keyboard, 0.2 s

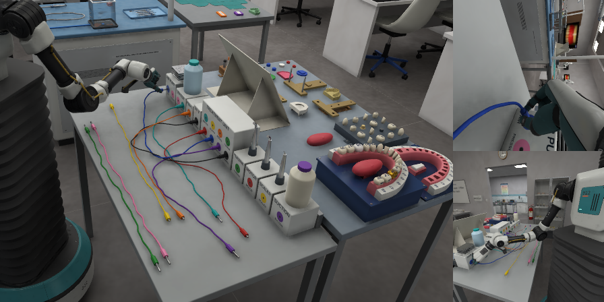R -223 971 1863, 61 73 30, -44 0 90, 2, tips 15 35 125, 16 59 126, 7 45 62, -10 43 55, -22 42 51. Base. Camera 1022, 5 57 82, 100 -9 0

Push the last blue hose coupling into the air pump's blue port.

> d2 w1 x2
